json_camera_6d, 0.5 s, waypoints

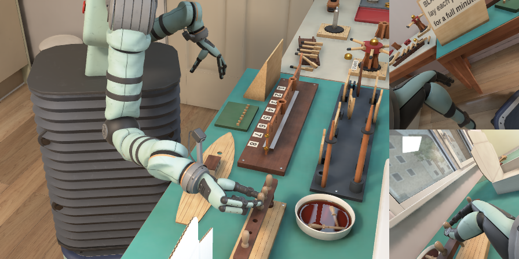R 118 135 1002, 99 14 7, -2 57 -82, 2, tips 13 28 105, 13 48 106, 5 37 58. L 41 -187 1727, -21 89 39, -98 -18 -12, 81, tips 13 10 103, 18 -89 104, 3 -90 105. Base. Camera 764, -1 -84 -54
{"right": {"position": [0.118, 0.135, 1.002], "rotation": [0.158, -0.810, -0.564, -0.023, 0.568, -0.822], "gripper": 0.002, "thumb": [0.013, 0.028, 0.105], "index": [0.013, 0.048, 0.106], "middle": [0.005, 0.037, 0.058]}, "left": {"position": [0.041, -0.187, 1.727], "rotation": [0.036, 0.410, -0.911, -0.977, -0.177, -0.118], "gripper": 0.081, "thumb": [0.013, 0.010, 0.103], "index": [0.018, -0.089, 0.104], "middle": [0.003, -0.090, 0.105]}, "base": [0.000, 0.000, 0.000]}

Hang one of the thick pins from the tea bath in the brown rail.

{"right": {"position": [0.118, 0.139, 1.005], "rotation": [0.159, -0.810, -0.565, -0.024, 0.569, -0.822], "gripper": 0.000, "thumb": [0.013, 0.034, 0.104], "index": [0.013, 0.043, 0.105], "middle": [0.005, 0.037, 0.058]}, "left": {"position": [0.041, -0.187, 1.727], "rotation": [0.036, 0.409, -0.912, -0.977, -0.176, -0.117], "gripper": 0.081, "thumb": [0.013, 0.010, 0.103], "index": [0.018, -0.089, 0.104], "middle": [0.003, -0.090, 0.105]}, "base": [0.000, 0.000, 0.000]}
